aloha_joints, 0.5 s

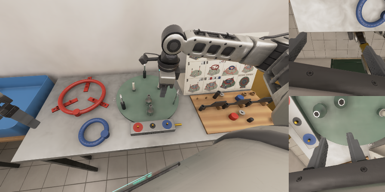R joints 72 58 -75 123 82 -95 0, 365 -213 994, 0 1 -100, 90 -44 0, 37. L joints 73 62 -60 121 91 -106 27, 366 254 1066, 0 0 -100, -50 -87 0, 110. Torso joints 474. Base. Head -22 52. Camera 110 -28 1340, 58 -23 -78, -37 -93 0
[1.279, 1.082, -1.056, 2.120, 1.586, -1.858, 0.480, 1.00, 1.264, 1.005, -1.306, 2.141, 1.439, -1.653, -0.008, 0.34, 0.474, 0.000, 0.000, 0.000, -0.383, 0.899]

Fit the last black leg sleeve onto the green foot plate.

[1.280, 1.081, -1.056, 2.120, 1.585, -1.860, 0.481, 1.00, 1.193, 1.418, -1.249, 2.139, 1.503, -1.557, -0.404, 0.34, 0.474, 0.000, 0.000, 0.000, -0.383, 0.899]
